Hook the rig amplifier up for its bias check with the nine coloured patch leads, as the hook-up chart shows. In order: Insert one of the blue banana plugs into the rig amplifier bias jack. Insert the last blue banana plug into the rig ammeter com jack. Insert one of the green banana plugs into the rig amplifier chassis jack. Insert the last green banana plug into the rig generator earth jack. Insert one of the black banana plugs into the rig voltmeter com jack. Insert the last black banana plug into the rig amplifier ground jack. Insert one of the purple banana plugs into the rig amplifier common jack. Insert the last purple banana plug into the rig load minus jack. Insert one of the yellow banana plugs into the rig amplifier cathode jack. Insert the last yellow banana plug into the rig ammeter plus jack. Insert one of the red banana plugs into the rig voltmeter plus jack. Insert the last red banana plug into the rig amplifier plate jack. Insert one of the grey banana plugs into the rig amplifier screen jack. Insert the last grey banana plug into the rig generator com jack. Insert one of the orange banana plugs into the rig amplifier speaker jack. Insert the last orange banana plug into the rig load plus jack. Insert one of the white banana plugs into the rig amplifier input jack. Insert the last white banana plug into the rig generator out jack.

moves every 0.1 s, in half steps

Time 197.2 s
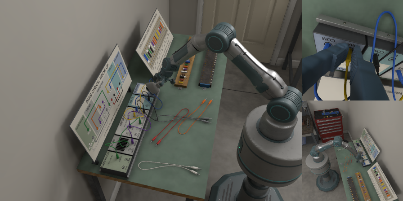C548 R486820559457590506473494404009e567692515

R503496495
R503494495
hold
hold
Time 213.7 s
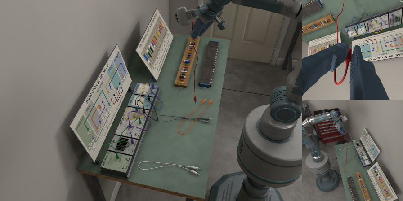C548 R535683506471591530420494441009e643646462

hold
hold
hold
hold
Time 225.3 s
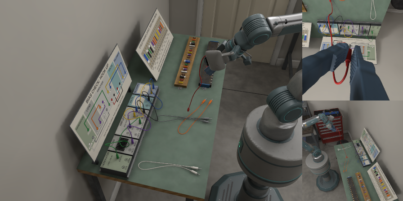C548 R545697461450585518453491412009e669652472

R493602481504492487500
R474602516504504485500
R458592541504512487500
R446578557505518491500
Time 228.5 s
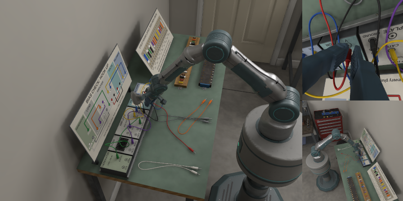C548 R478814532471591529422495438009e559685491

hold
hold
hold
hold
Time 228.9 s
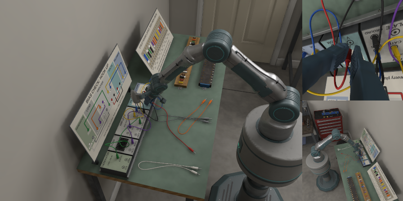C548 R478814533470591530422494438009e560685491

R502500500
R500504500
R500508500
R502510500
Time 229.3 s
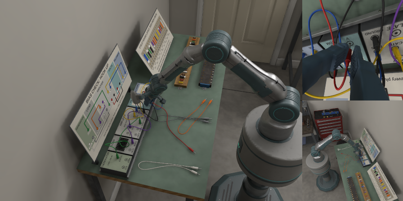C548 R478815533470591530422494438009e559686492

R504512499
R504516497
R502520498
R502524498
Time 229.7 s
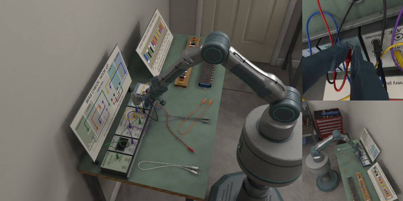C548 R478818533470591530422494438009e558688492

R502526500
R502526500
hold
hold
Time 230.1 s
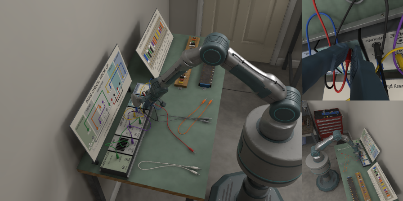C548 R478820533469590531422494438010e556690492

R504506499
R504496497
R504494497
hold
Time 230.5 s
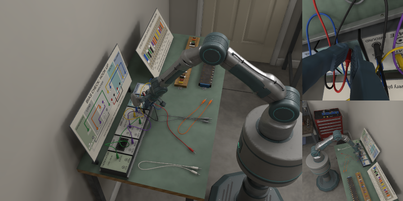C548 R478820533470591530422494438010e557689492

hold
R504494497500500500510
R504494497500500500506
hold
hold
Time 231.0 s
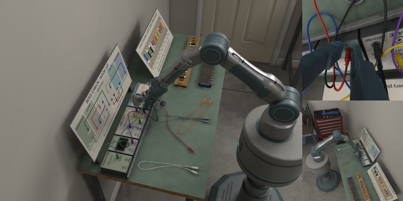C548 R478819533470591529422494438017e557689492

R504488497
R507466493
R514438484
R522412474502500498500
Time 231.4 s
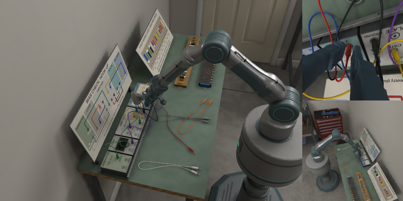C548 R479814532470591530422494438016e560684491

R531400465499500492508
R542400455496500486500
R553424439492500477500
R565456423487498470500
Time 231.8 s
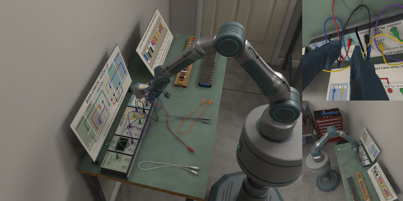C548 R487795523477593528422500438024e570672484

R570490414483494466500
R568508415478494465500
R564516419476494465500
R561518422474494465500
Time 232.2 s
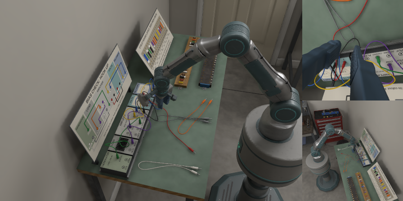C548 R500795506499599515425509434024e572669479

R559520426473492468500
R558518428469494468500
R556518433469494470500
R555518435467494471500
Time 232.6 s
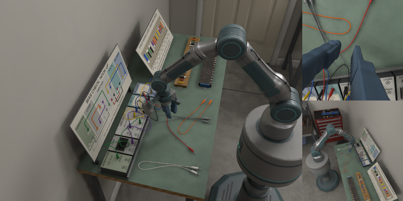C548 R511799492519598497431512429024e569672479

R553516435467496473500
R551516439465496473500
R548514442466498475500
R546516444464498475500
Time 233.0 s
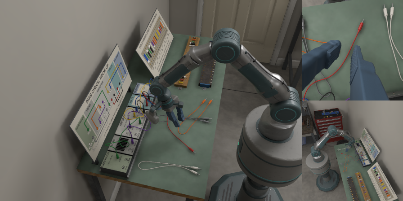C548 R521802480537590477435508425024e564677480

R544516447464500475508
R545518449464500475500
R541522451464500477500
R540526455464502477500
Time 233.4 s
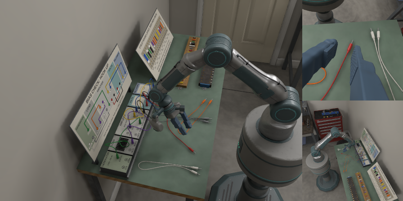C548 R529806469551575457436500423032e557685483

R533534463464506477500
R526544472464508479500
R520552483467510481500
R513556492467514485500
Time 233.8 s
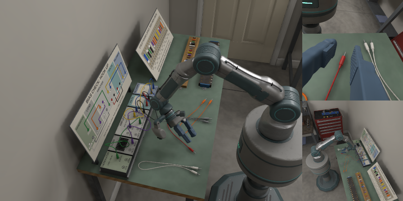C548 R534815463558554439432492427032e548700488

R508552497472514488500
R506548499479510493500
R504534497490506498500
R504516497496502499500
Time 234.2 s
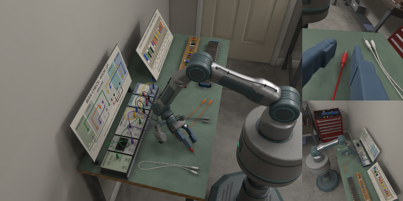C548 R535825463556540428426485434032e544715495

hold
hold
hold
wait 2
R500496502
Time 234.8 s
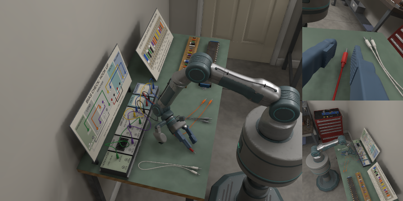C548 R535825463556540428426485434032e543716495

hold
hold
hold
R505508495500502500487
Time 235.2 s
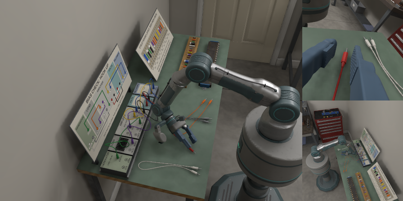C548 R535825463556540428426485434032e543716495

R509516493500502500486
R509522491
R505520493
R506516497
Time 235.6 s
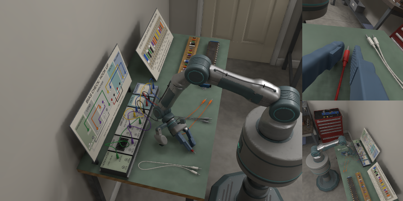C548 R536829461556540427425485435018e542719495

R506510501500500502497
R506506501
R504504499
R504504499
